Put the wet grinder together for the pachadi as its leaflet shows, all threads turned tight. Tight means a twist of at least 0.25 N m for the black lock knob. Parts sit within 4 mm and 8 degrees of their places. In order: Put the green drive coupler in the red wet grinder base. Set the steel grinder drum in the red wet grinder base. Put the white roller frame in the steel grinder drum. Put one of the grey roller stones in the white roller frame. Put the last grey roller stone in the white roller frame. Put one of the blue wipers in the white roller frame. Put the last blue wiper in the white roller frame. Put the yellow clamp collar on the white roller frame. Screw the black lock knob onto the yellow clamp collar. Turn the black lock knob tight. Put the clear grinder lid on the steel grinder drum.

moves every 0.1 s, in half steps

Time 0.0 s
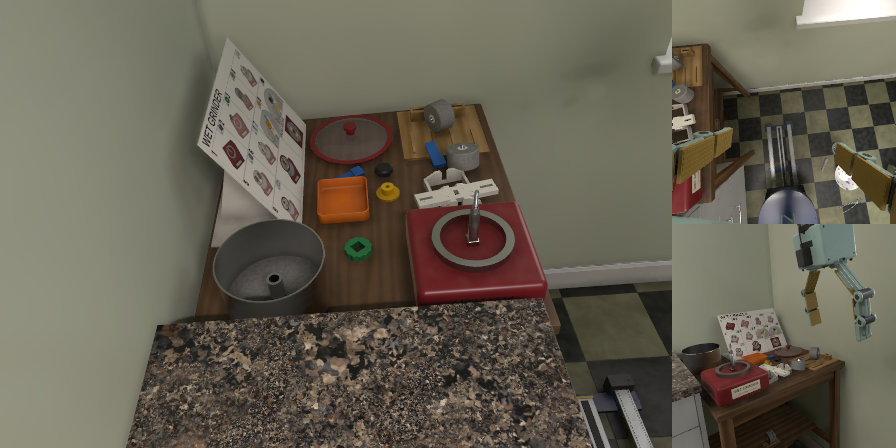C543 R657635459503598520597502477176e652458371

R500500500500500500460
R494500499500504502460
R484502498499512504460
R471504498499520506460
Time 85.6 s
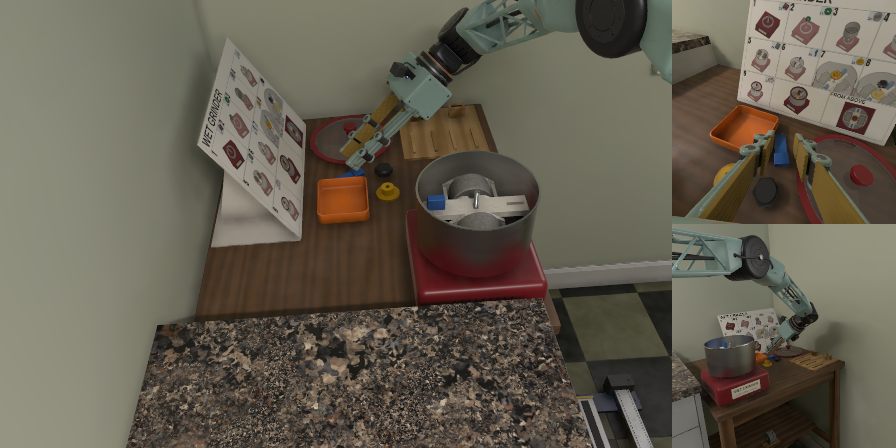C543 R492695511427565477473503596038e591585433

R500512500
R502512500
R502512500
R502514500
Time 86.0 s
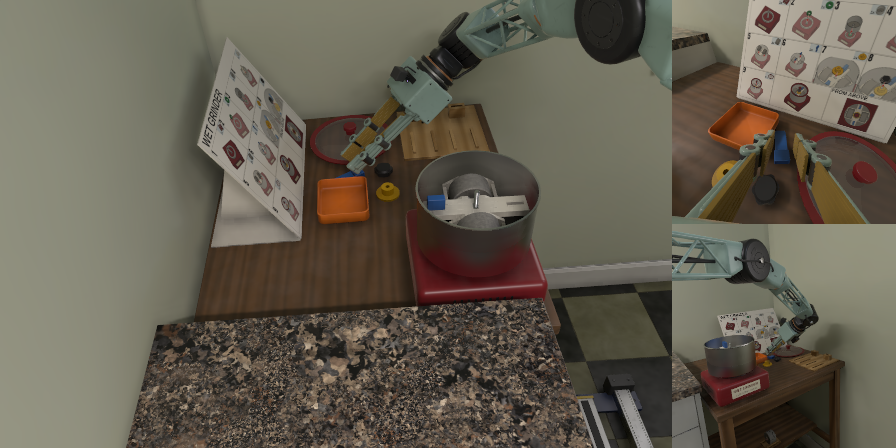C543 R493698511427565477473503596038e591587433

R500512500
R500512500500500502500
R500512500
R500512500
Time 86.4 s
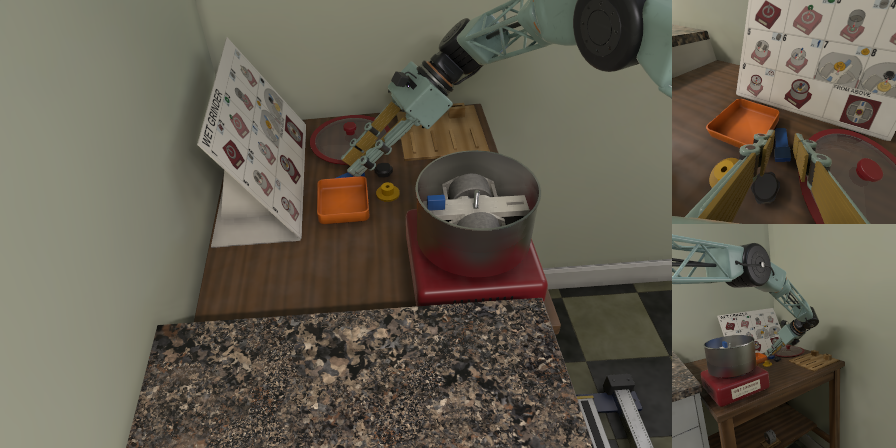C543 R493700511427564477472503596038e592590433

R500510500
R500510500
R500512500
R500510500
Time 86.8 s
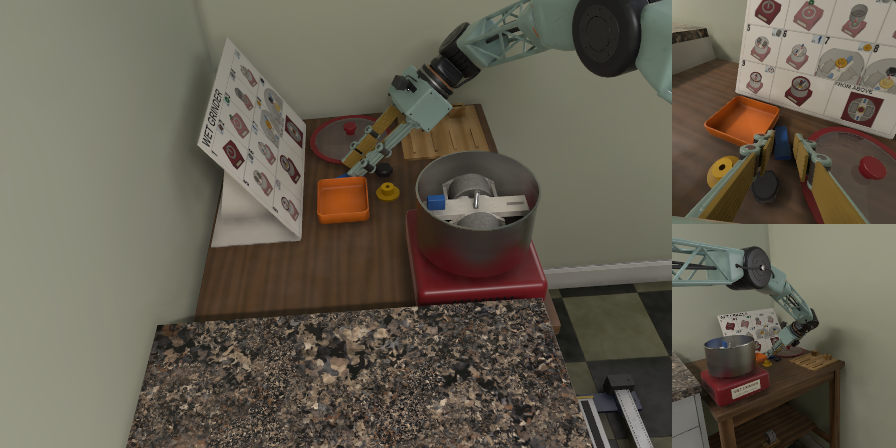C543 R493703511427564477472503596038e592592434

R500506500
hold
R500500500500500500478
hold
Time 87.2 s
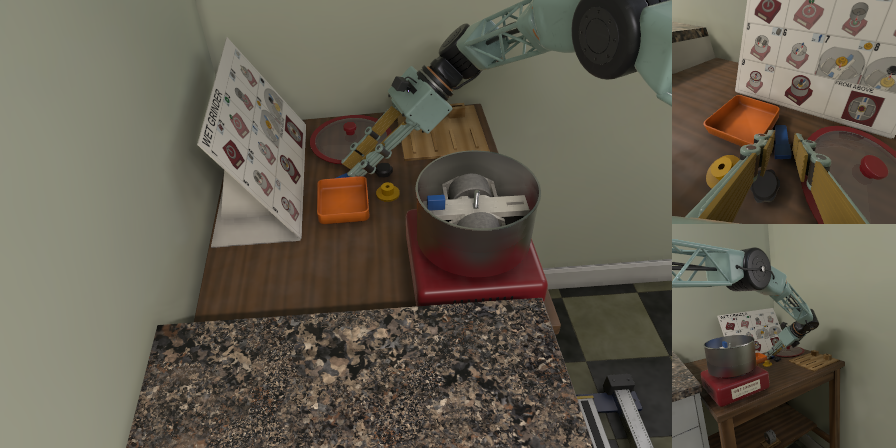C543 R493703511427564477472503596032e592593434

hold
hold
hold
hold
R504464499
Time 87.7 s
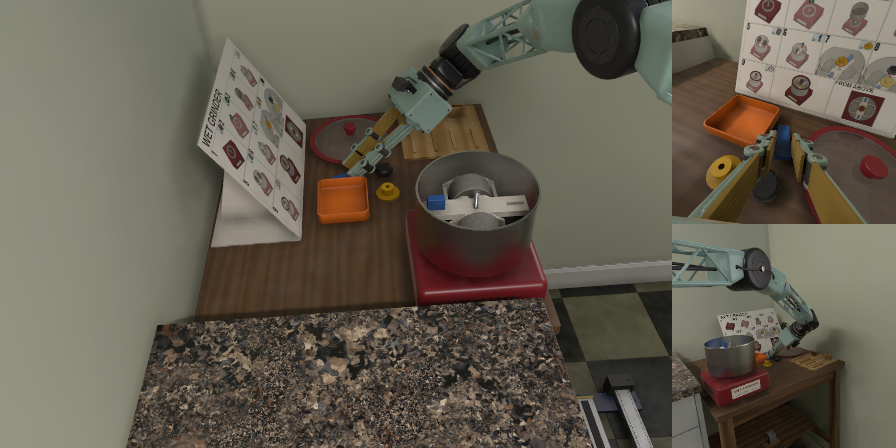C543 R493703511427564477472503596029e592593434

R510430499
R534412497
R553424492499500496500
R566452492497510496500
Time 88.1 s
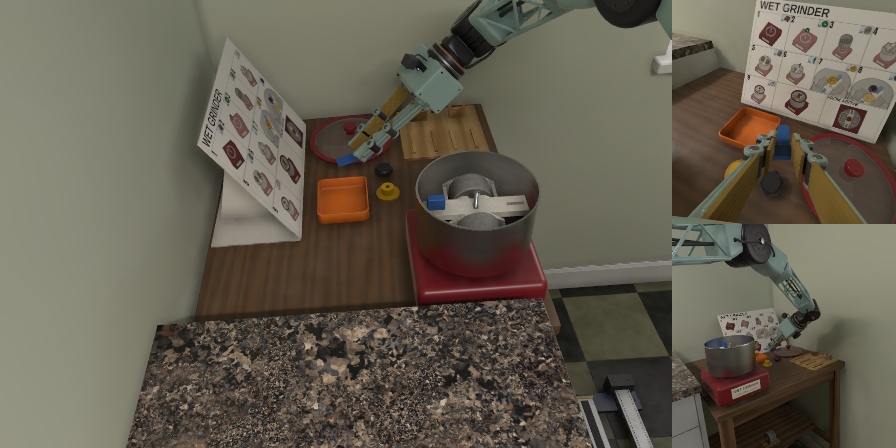C543 R499688511426564479474502597029e595572433

R571478491497520496500
R579496490495524497500
R593502486495524495500
R603508487497522494500
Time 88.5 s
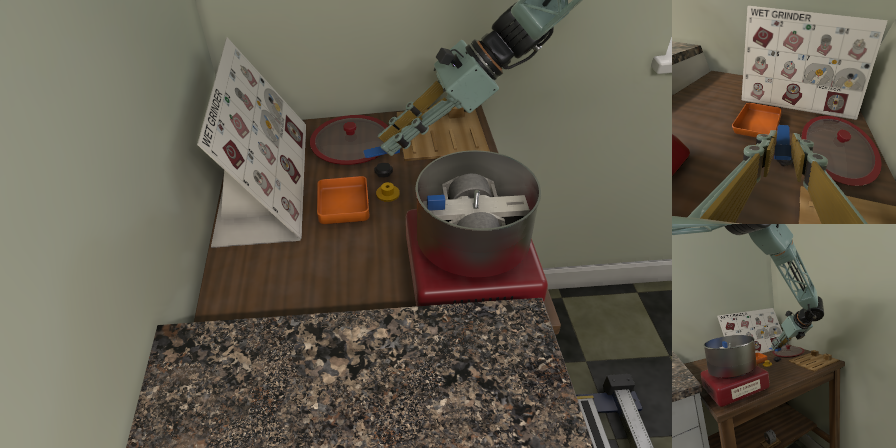C543 R516686509423564492493503600029e605551432

R603510485497520494500
R605510486497520494500
R605510486495520495500
R605510484495522495500
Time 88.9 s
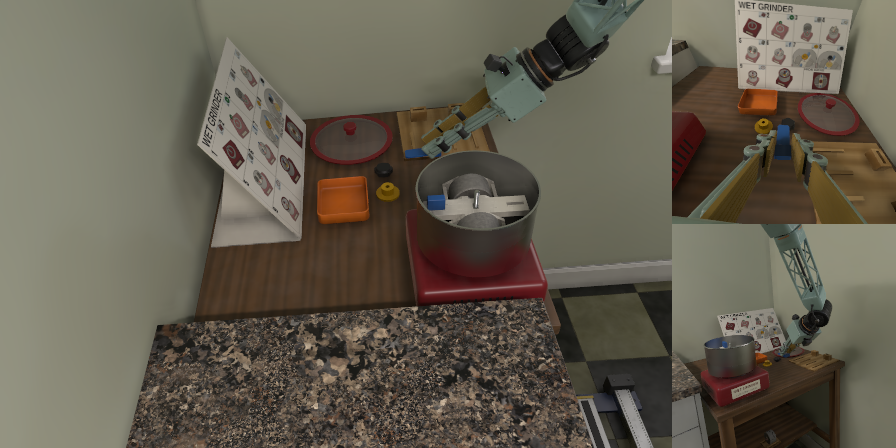C543 R539688506424565505510504599029e618539432

R605512486495522495500
R605512486497522494500
R603512487497522494500
R599514487497522496500
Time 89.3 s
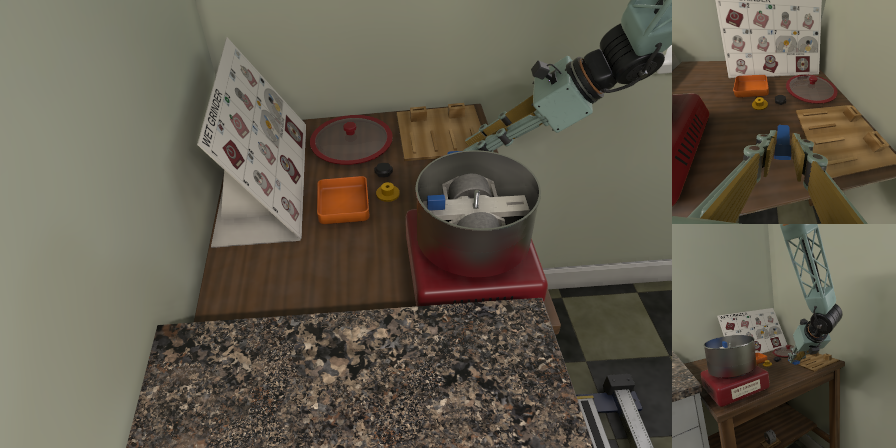C543 R562690503427566518528505596029e631531431

R591522488495520497500
R570532494497516496500
R540542496
R514544498
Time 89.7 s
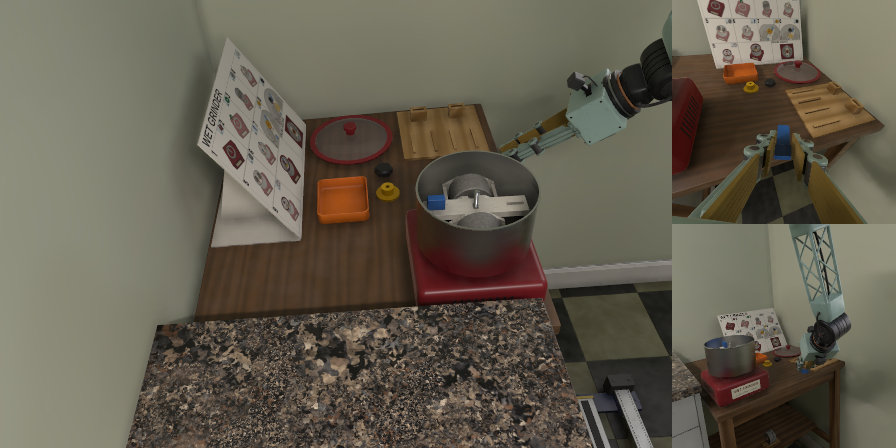C543 R577697501430567525539506592029e639532432

R502536500
R500520500
hold
R500504500
